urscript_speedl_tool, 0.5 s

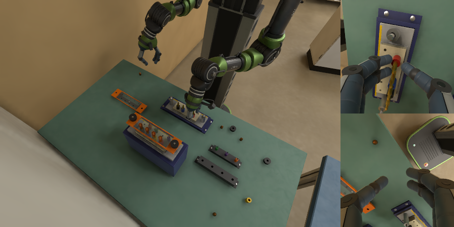R -114 636 717, 0 100 0, 90 0 43, 30, tips 0 -24 146, 12 23 147, -12 23 147. L 94 687 430, 6 99 10, -50 11 -86, 14, tips 0 15 145, 12 -17 146, -12 -16 146. Base. Camera 763, -1 85 53, 100 2 0

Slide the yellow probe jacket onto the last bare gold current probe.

speedl(in_tool([0.000, 0.000, 0.000, 0.00, 0.00, 0.00]), a=5) # right
rq_move(194) # right
set_thumb([0.000, 0.000, 0.000]) # right
set_index([0.000, 0.000, 0.000]) # right
set_middle([0.000, 0.000, 0.000]) # right
speedl(in_tool([0.128, 0.067, -0.100, 0.00, -0.04, -0.23]), a=5) # left
rq_move(203) # left
set_thumb([0.000, 0.006, 0.000]) # left
set_index([0.000, -0.003, 0.000]) # left
set_middle([0.000, -0.004, 0.000]) # left
set_base([0.000, 0.000, 0.000])
